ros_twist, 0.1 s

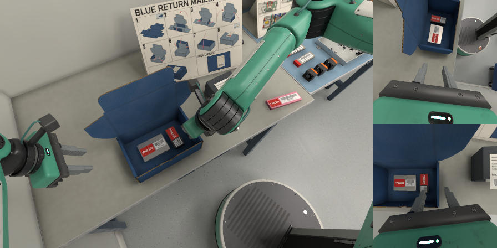R 558 61 129, 41 -10 -90, -15 -99 4, 49. L 679 352 192, -13 -42 -90, -95 31 -1, 40. Base. Camera 392 295 690, 29 -35 -89, -75 -66 2

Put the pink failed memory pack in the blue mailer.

right_twist: {linear: {x: -0.178, y: -0.196, z: 0.013}, angular: {x: -0.12, y: 0.27, z: 0.73}}
right_gripper: {position: 0.049}
left_twist: {linear: {x: 0.000, y: 0.000, z: 0.000}, angular: {x: 0.00, y: 0.00, z: 0.00}}
left_gripper: {position: 0.040}
cmd_vel: {linear: {x: 0.000, y: 0.000}, angular: {z: 0.00}}
